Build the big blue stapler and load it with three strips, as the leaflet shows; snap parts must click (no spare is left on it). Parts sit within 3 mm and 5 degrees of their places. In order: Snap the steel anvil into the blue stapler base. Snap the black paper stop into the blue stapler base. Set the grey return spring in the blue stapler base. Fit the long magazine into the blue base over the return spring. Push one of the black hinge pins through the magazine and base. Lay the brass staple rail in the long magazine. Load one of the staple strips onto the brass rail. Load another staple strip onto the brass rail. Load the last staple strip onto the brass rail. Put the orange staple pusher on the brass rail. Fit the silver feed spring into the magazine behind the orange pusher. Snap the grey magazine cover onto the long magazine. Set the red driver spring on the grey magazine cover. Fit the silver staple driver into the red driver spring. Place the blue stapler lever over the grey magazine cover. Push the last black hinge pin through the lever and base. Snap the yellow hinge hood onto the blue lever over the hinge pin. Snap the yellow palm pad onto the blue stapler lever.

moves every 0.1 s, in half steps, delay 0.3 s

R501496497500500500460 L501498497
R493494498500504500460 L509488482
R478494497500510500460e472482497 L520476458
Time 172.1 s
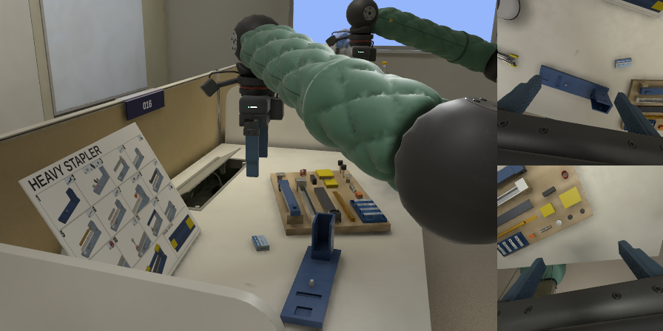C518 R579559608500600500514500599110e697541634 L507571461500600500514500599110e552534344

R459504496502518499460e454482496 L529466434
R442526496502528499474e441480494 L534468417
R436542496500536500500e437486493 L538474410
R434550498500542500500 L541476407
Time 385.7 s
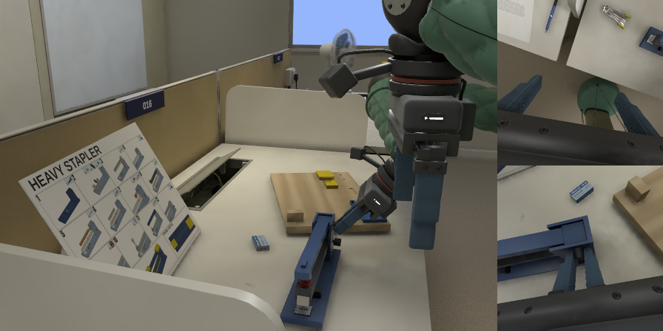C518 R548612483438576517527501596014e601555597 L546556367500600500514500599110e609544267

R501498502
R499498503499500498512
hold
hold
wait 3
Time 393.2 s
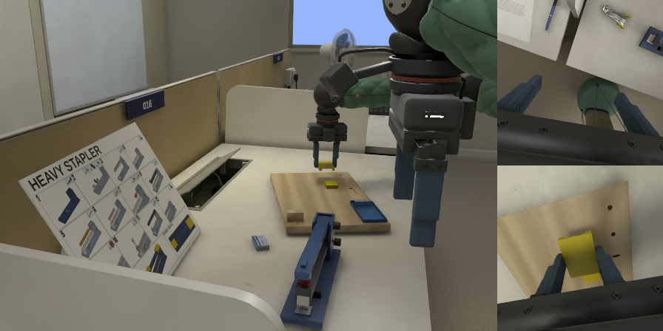C518 R557613598499600499600501504044e679563635 L546555367500600500514500599110e609544267

R491466402497508503500e446486488
R489468401497508503500e441482486
R489470401497508503500
R488472399499508503500
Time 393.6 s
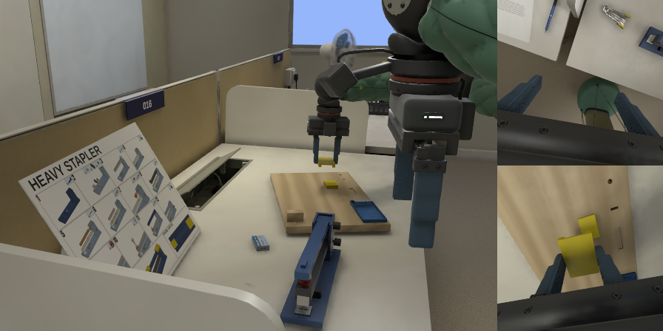C518 R554604575497600498600503498044e668560633 L546556367500600500514500599110e609544267

R488474399499508503500
R489478401497508505500
R489480403497510505500
R490480398497510505500e425484470
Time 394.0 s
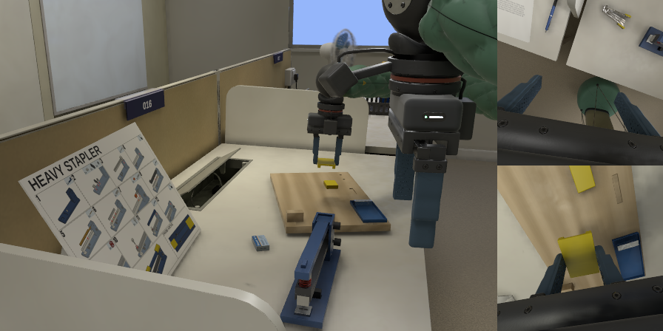C518 R551599557495600497600505493044e659558631 L546556367500600500514500599110e609544267

R489484401497508503500e424482466
R491486400497508503500e423484462
R490488398499508503500e419488459
R489488401499508504500e421490456
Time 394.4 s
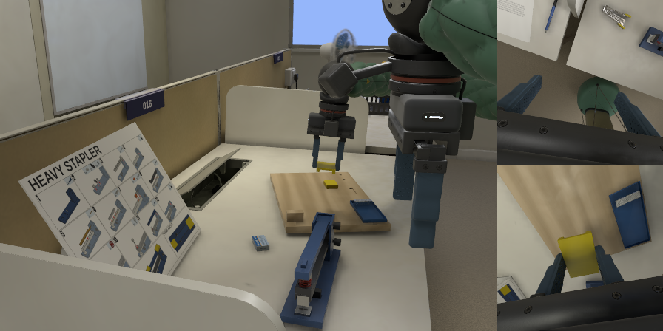C518 R548596535491600496599508486044e645555626 L546555367500600500514500599110e609544267

R488492399497508505500e419492451
R489496403497508503500e422488447
R491500400499506503500
R489504403499506503500
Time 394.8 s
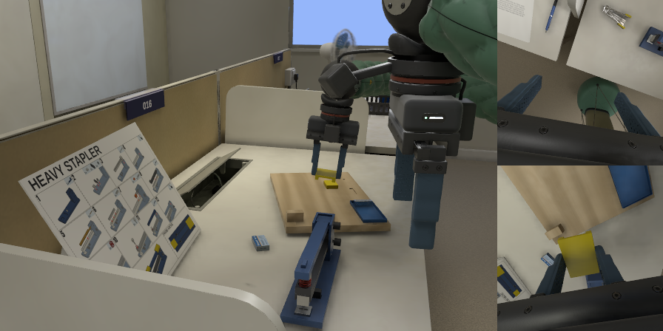C518 R545594513489599496597510479044e629551617 L546556367500600500514500599110e609544267

R491512413499504503500
R494520428497504503500
R497528453
R499528477
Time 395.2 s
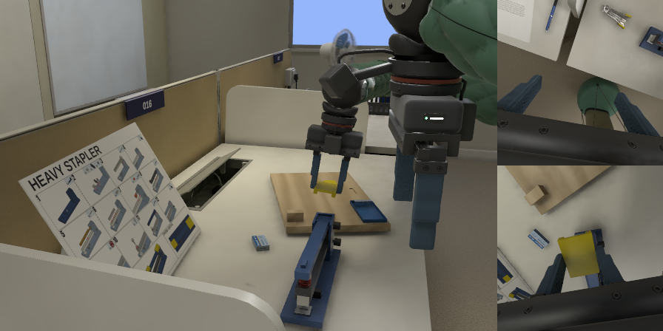C518 R542595490487599496596511474044e609549603 L546556367500600500514500599110e609544267

R501520491
R501510497
R503504501
hold
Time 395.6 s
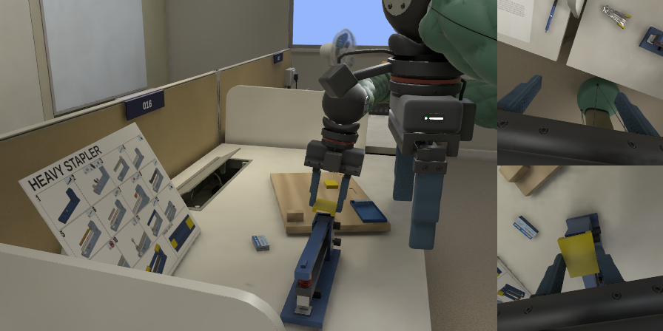C518 R541601483486599495596512473044e604551599 L546556367500600500514500599110e609544267

hold
hold
R503496501500502500500
R503498501
R501502502
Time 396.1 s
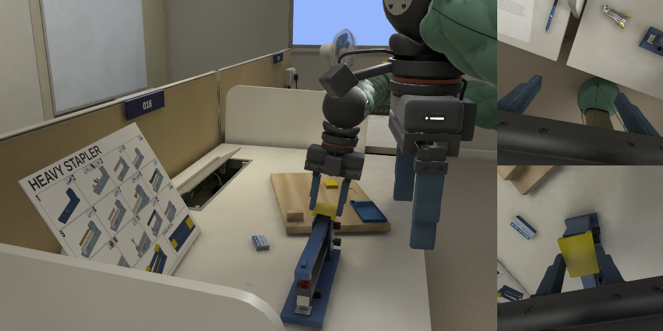C518 R541602483486599495596512473044e604552599 L546556367500600500514500599110e609544267

R501508502e497502499
R501508504
R501506502
R497502499
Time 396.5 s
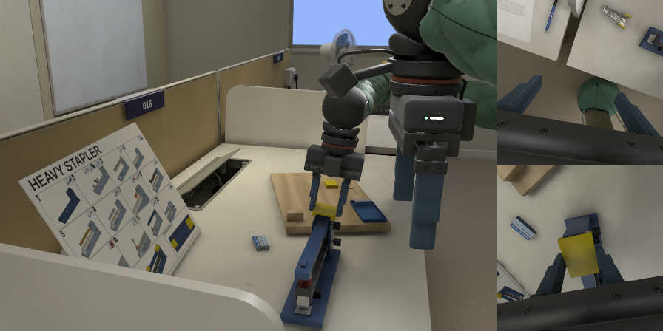C518 R541603483486599495595512472044e604552599 L546556367500600500514500599110e609544267

R497502497501500497500
R497500499503500491500
R497502499504500486500
R500502500506500486500
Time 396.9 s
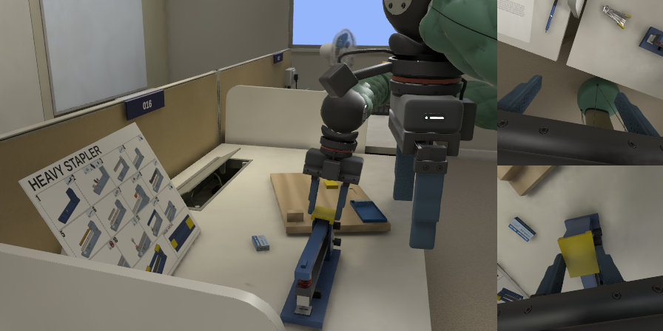C518 R541604483487599495595512472044e604552599 L546556367500600500514500599110e609544267

R502502499505500488500
R502502499502500493500
R503500501499500498500
hold
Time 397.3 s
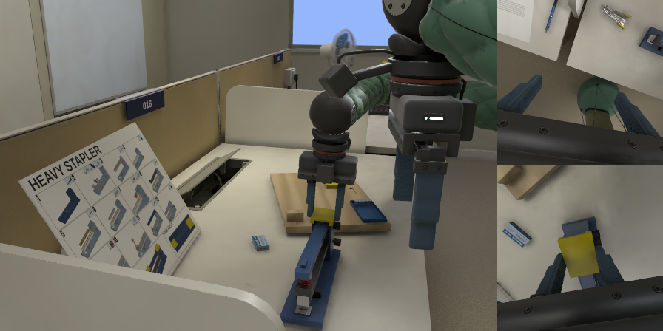C518 R541605483497600500596502473044e600551596 L546556367500600500514500599110e609544267

hold
R502496499
hold
R503498501
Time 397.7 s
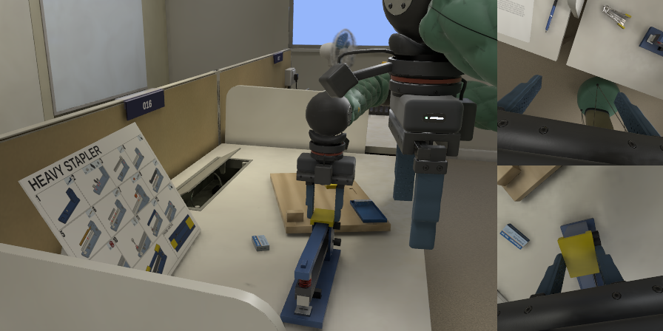C518 R541606483500600500596500473044e599552595 L546556367500600500514500599110e609544267

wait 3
R503502503
R503506503
R503508501
R503514501
R503518501
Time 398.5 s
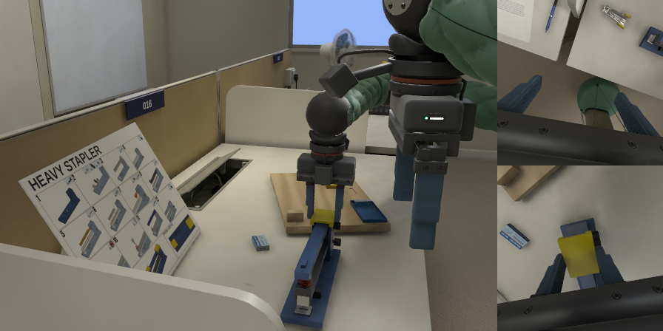C518 R541606483500600500596500473044e600552595 L546556367500600500514500599110e609544267

R503520501
R503520501
hold
hold
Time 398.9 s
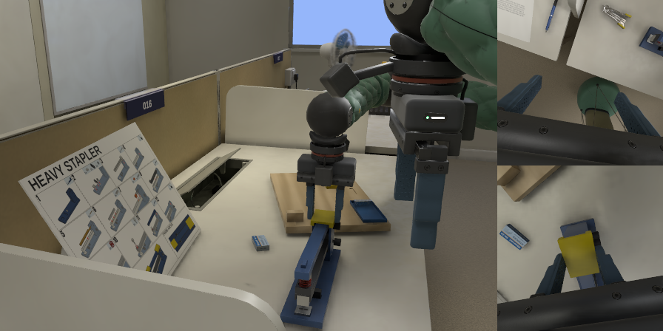C518 R541606483500600500596500473044e599552595 L546556367500600500514500599110e609544267

R503512503
R503506503
R503502503
R503498501500500500514
hold
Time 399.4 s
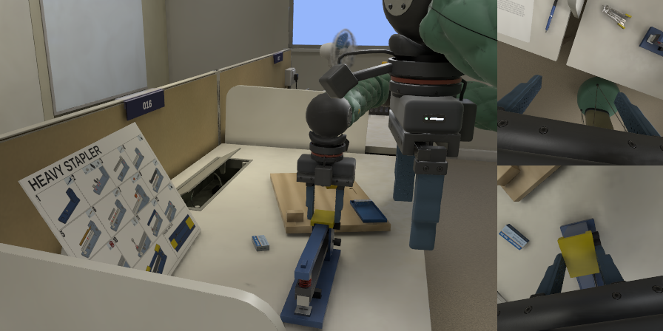C518 R541606483500600500596500473044e600552595 L546556367500600500514500599110e609544267

hold
hold
hold
hold
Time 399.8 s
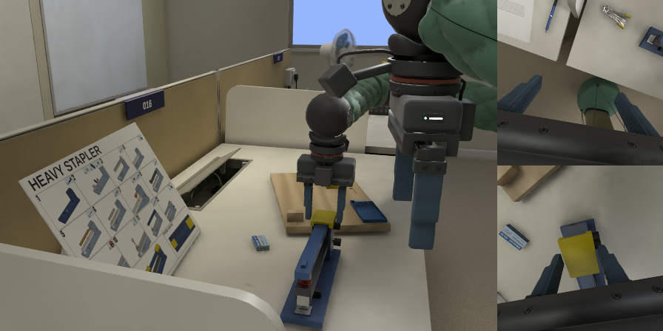C518 R541607483500600500596500473058e599552595 L546556367500600500514500599110e609544267

R504478511
R506460525500498500500
R511456553500496500500
R518464580500494500492e551492547
R520472601500492500500e568500562
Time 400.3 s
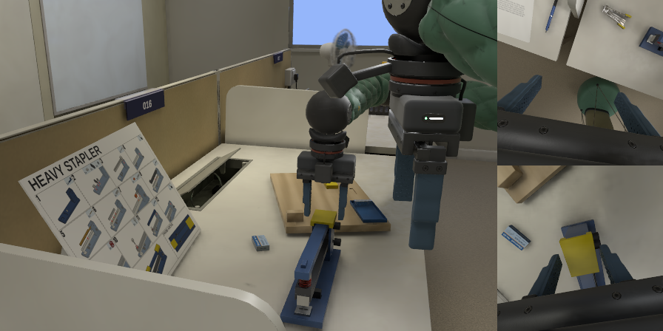C518 R541602485500600500596500473058e601551596 L546556367500600500514500599110e609544267

R521480609498492501500e574504560
R520490607500490500500
R521492609500490500500
R522498606500490500500
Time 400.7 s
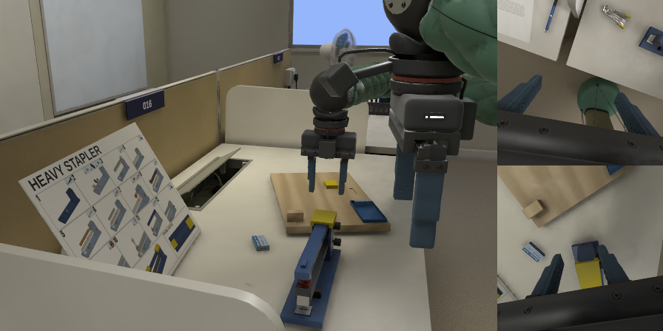C518 R545597504500600499598500478050e616550609 L546556367500600500514500599110e609544267

R521500609500488500500
R521504609500488500500e576514541
R520506607500488500500e575514537
R522508606500488500500e574518533
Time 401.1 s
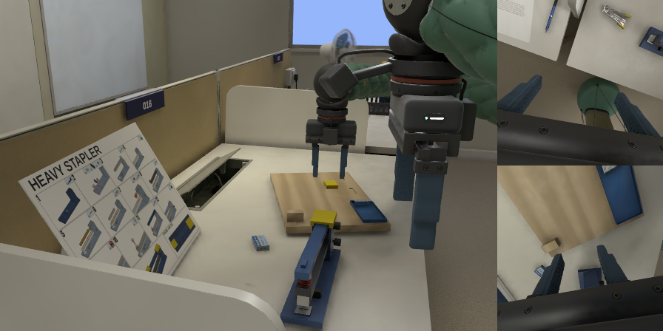C518 R549596528499600499599501487050e635553621 L546556367500600500514500599110e609544267

R522512606500488500500e572516529
R521514605500490500500
R519516603500490500500
R519522605500490500500
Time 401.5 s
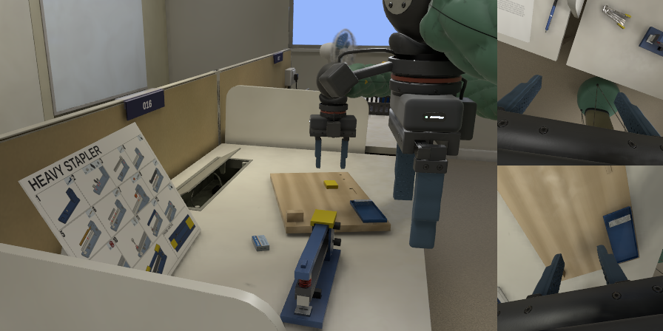C518 R554599551500600498600500496050e653556629 L546556367500600500514500599110e609544267

R521526603500490500500
R519532591502492499500
R516536575502494499500
R510538551
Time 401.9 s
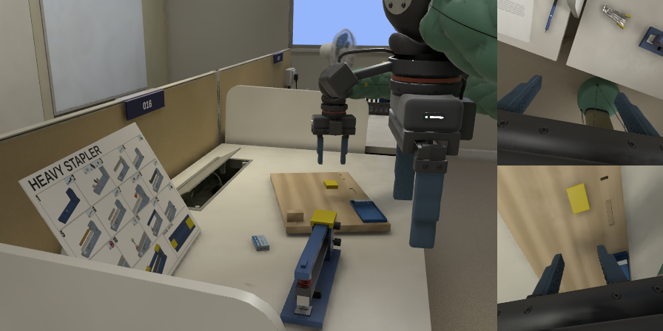C518 R557603570500600498600500502050e665559633 L546556367500600500514500599110e609544267

R507532527500498500500
R504518511
hold
hold
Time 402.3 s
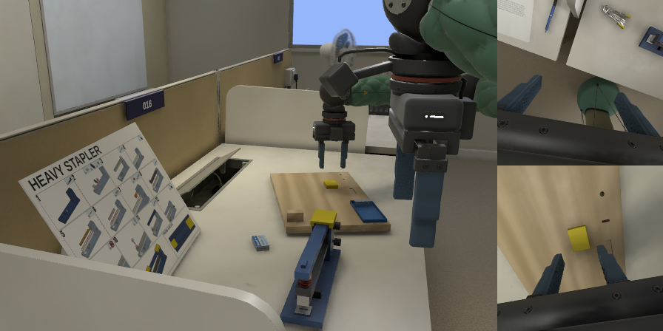C518 R560612585500600498600500506050e676563635 L546555367500600500514500599110e609544267

R501496497
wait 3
R501498497e489494497
hold
R501496497
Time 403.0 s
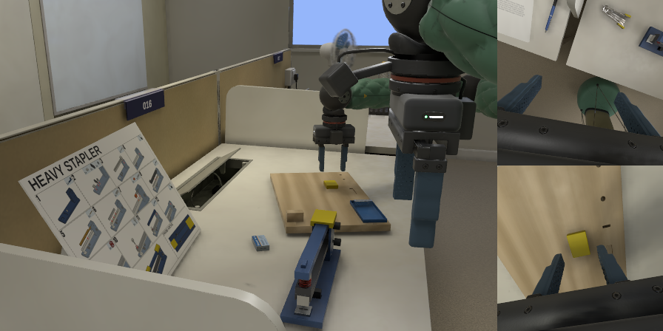C518 R560613586500600498600500507050e677563635 L546556367500600500514500599110e609544267

hold
hold
R499514498
R499532498
R501538497
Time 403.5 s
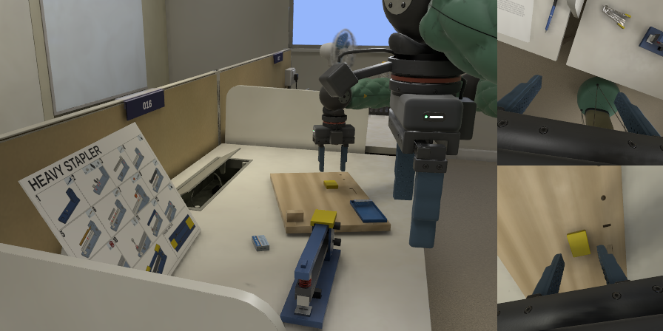C518 R560613585500600498600500507050e677563635 L546556367500600500514500599110e609544267

R502532499
R502524499
R502518499
R501512497
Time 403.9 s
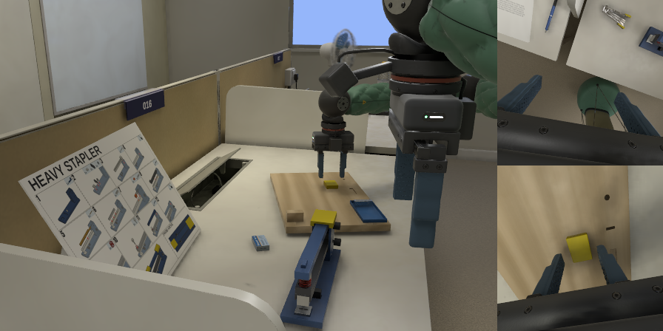C518 R560619585500600498600500507050e676564635 L546556367500600500514500599110e609544267

R502506499
R502500499
hold
R501496497500500500460
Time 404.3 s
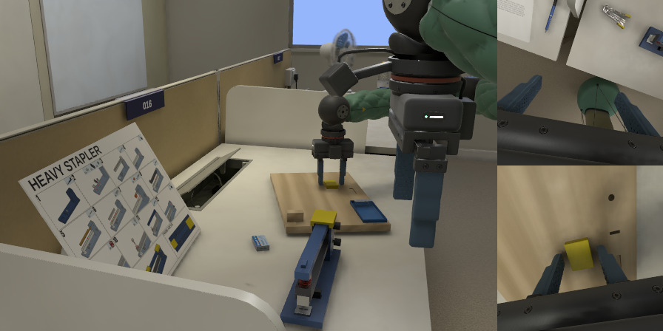C518 R560624585500600498600500507050e676565635 L546556367500600500514500599110e609544267

R501496497500500500460
R502496499501500502460
R502498499501500502490
R502498499500500500490
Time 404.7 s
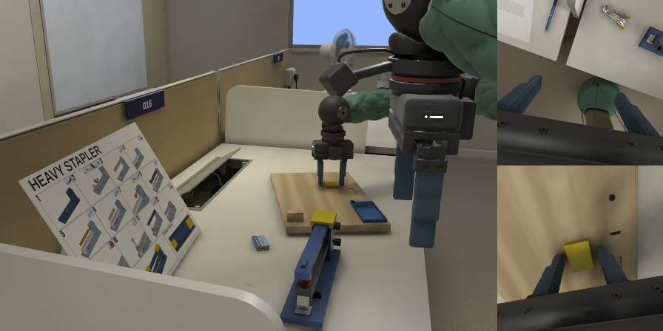C518 R560624585500600498600500507035e676565635 L546556367500600500514500599110e609544267

R502498499500500500490
hold
hold
hold
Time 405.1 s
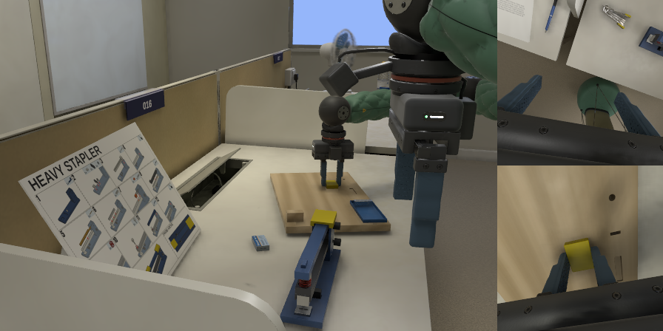C518 R560624585500600498600500507033e677565635 L546556367500600500514500599110e609544267

hold
R501476496
R500456487
R495440464500502500500
R489438440500504500500e453480490
R486444423500504500500
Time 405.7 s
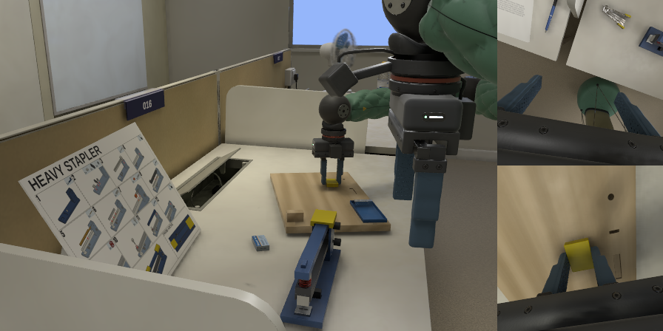C518 R560620584500600498600500507033e676564635 L546556367500600500514500599110e609544267

R482448413500504500500
R482454405500504500500
R482460405500506500500
R481464403500506500500
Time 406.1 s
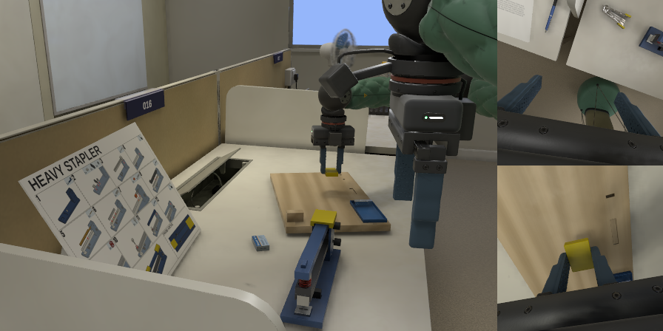C518 R557610571500600498600501504033e670561634 L546556367500600500514500599110e609544267

R481466401500506500500e412480468
R481470403500506500500e416478466
R481470401500506500500e412478461
R481474403500506500500e416482460
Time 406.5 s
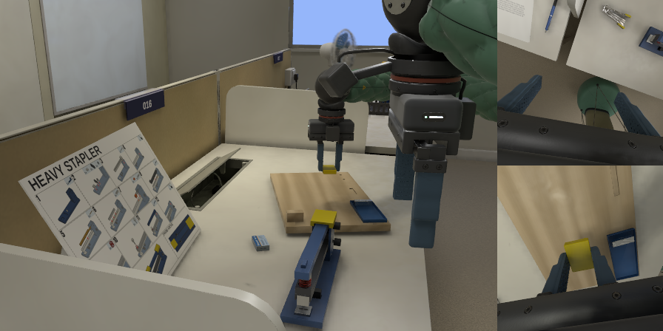C518 R552601549500600499600500499033e650557628 L546556367500600500514500599110e609544267

R482474399500508500500e411482453
R482478399500508500500e413486451
R481478401500506500500e413486446
R481478401500506500500e414486442
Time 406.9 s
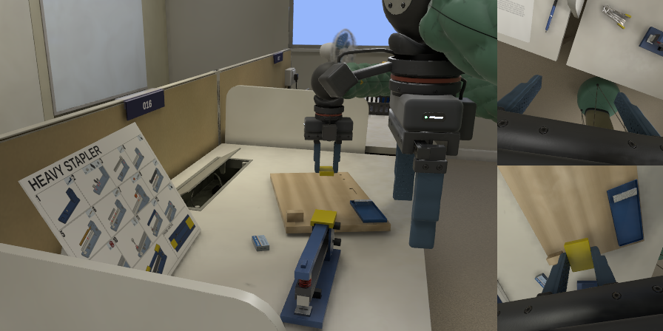C518 R547596527500600499600500494033e633552620 L546556367500600500514500599110e609544267

R481480403498508501500e420486440
R481482401499508503500e420484434
R481484401501508502500e421484431
R480486399500508500500e422486427
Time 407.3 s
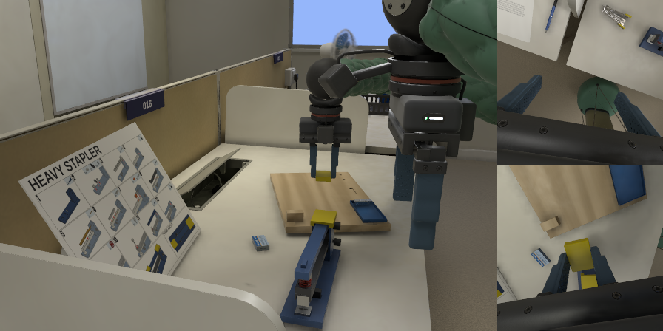C518 R543592508500600500599500490033e619549611 L546556367500600500514500599110e609544267

R480486399500506500500e425488423
R483490401500506500500e428492420
R483490401498506501500e431494417
R481492403498506501500e438490419
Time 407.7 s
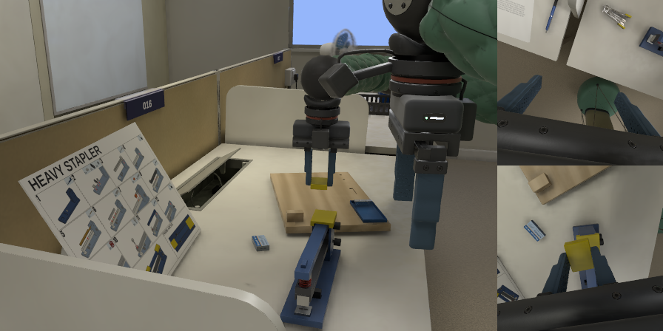C518 R537589484500600500599500483033e600544593 L546556367500600500514500599110e609544267

R481494401501506502500e438494413
R481496401501506502500e442496412
R482500399500506500500
R481504403498506501500
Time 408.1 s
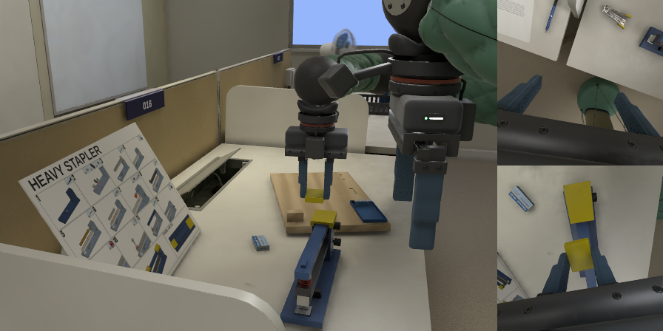C518 R533588465501600500598499479033e589541581 L546556367500600500514500599110e609544267

R482512407499504503500
R483520415499504503500
R487528428
R493532454500502500500
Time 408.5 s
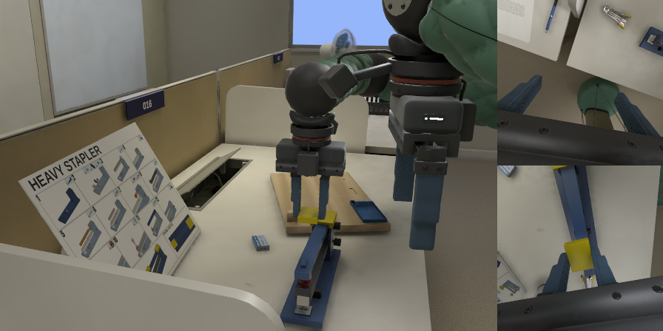C518 R529589443500600500597500475033e578540562 L546556367500600500514500599110e609544267

R498532475
R500522494
R502510499
R503502501
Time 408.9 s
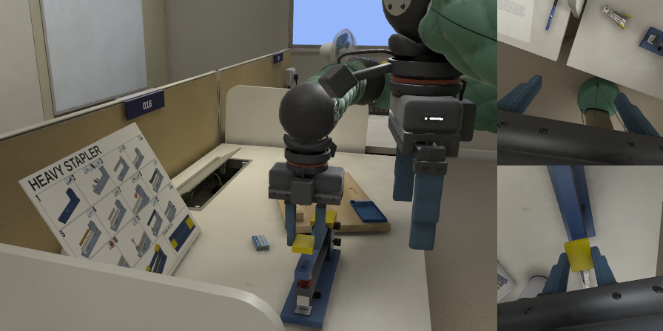C518 R526596430500600501596500473033e571542548 L546556367500600500514500599110e609544267

hold
hold
hold
hold
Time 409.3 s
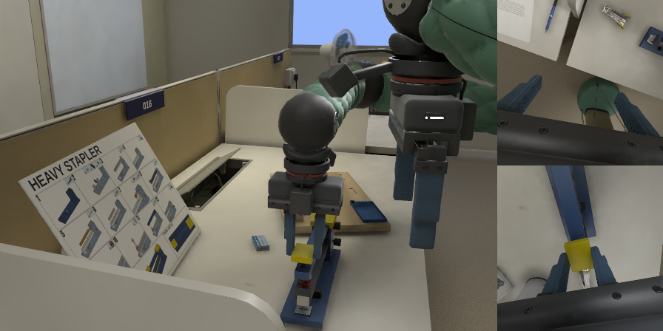C518 R526598429500600501596500473033e571544547 L546556367500600500514500599110e609544267

hold
R503496503
R504496505
hold
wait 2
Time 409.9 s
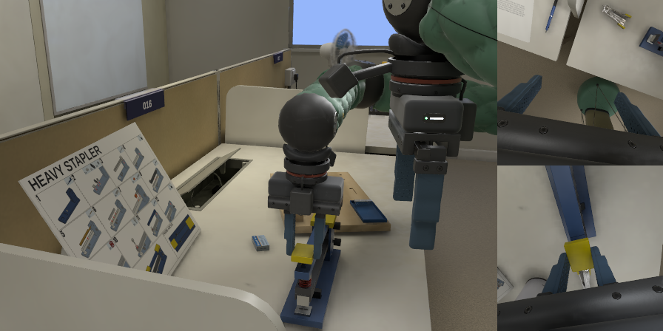C518 R526598430500600501596500473033e571544548 L546556367500600500514500599110e609544267

R503500501
R502504499
R502506499
R503508501
R503510503
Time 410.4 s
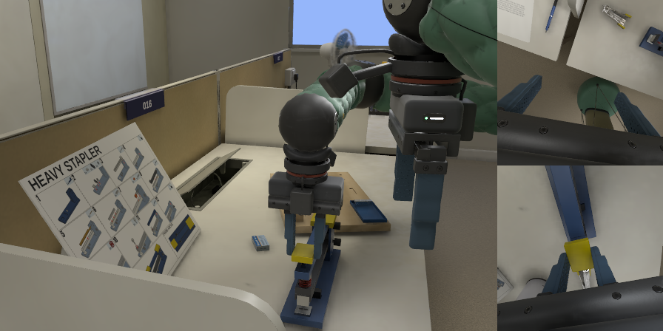C518 R526599430500600501596500473033e571544548 L546556367500600500514500599110e609544267

R503508501
R503504501
hold
hold
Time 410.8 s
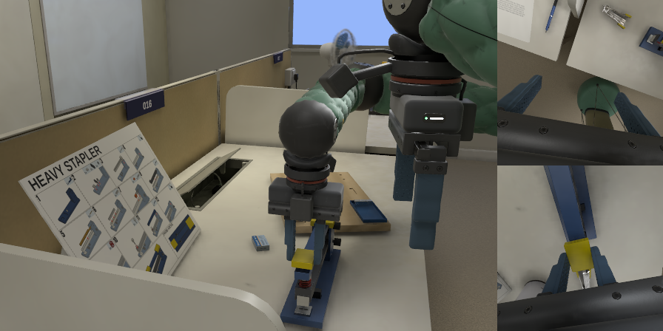C518 R526601429500600500596500473033e571546548 L546556367500600500514500599110e609544267

R501496502
R501490502
R503486501
R503486501
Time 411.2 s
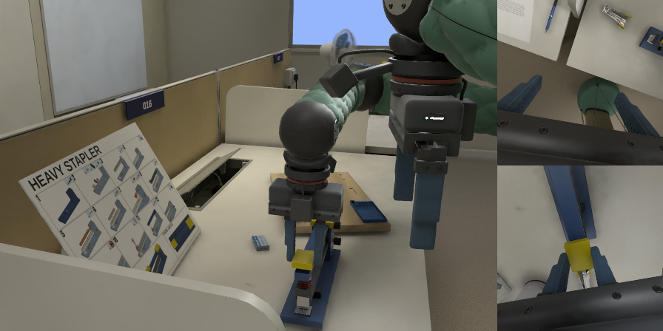C518 R526601429500600500596500473033e571546548 L546556367500600500514500599110e609544267

hold
hold
hold
R503500501
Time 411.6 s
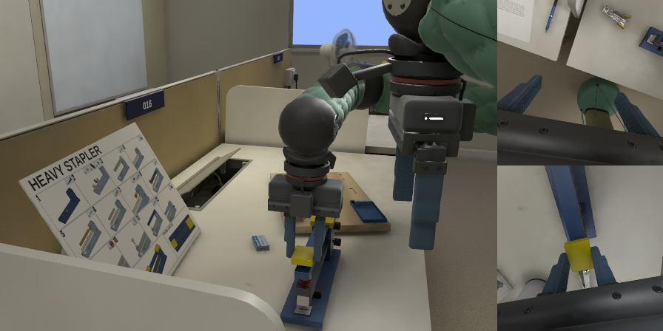C518 R526599429500600501596500473033e571545548 L546556367500600500514500599110e609544267

R502500499
R502500499
R503502501
R503506501
R503508501
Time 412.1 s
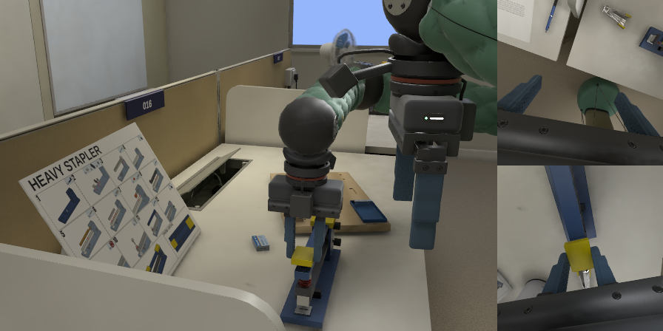C518 R526600429500600501596500473033e571545547 L546556367500600500514500599110e609544267

R503504501
hold
hold
R503500503
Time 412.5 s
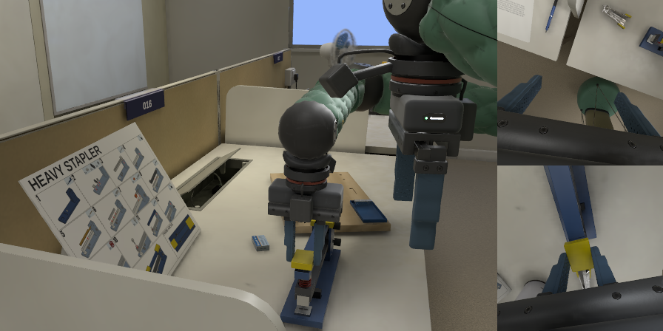C518 R526602429500600501596500473033e570546547 L546556367500600500514500599110e609544267

R503506503
R501508504
R501512504
R503514503e495510491
R503516503e495512491
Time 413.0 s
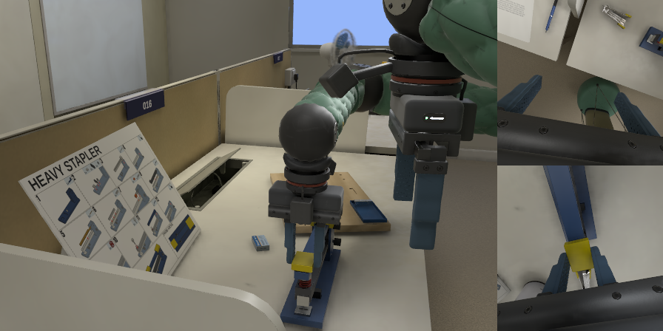C518 R526602429500600500596500473033e570547548 L546556367500600500514500599110e609544267

R501516504e495514491
R501518504e496516495
hold
hold
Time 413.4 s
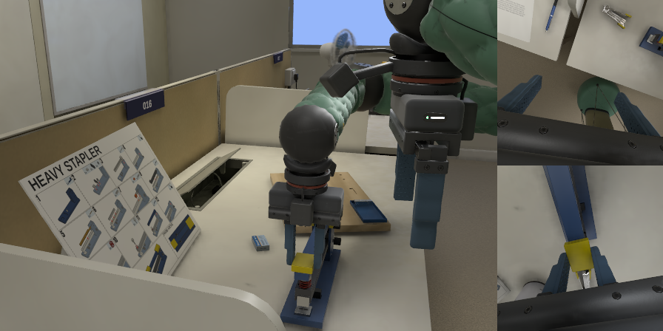C518 R526603429500600501596500473033e570546547 L546556367500600500514500599110e609543267

R501510504
R503502503
R503500503
R503496503
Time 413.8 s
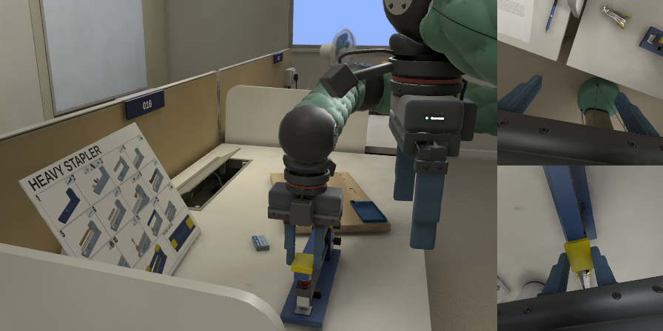C518 R526603429500600501596500473033e570546547 L546556367500600500514500599110e608544267

hold
hold
hold
hold
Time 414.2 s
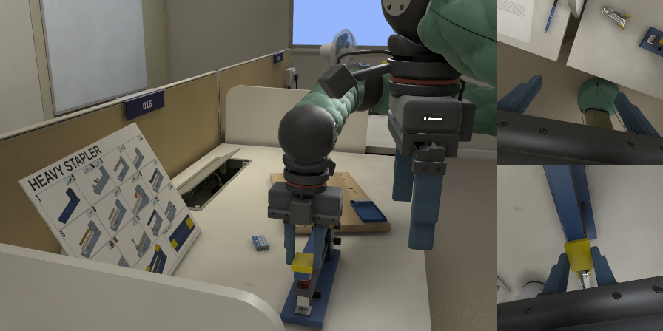C518 R526603429500600500596500473033e571546548 L546556367500600500514500599110e609544267

R503498503
R505498503500498500500
hold
R505498503
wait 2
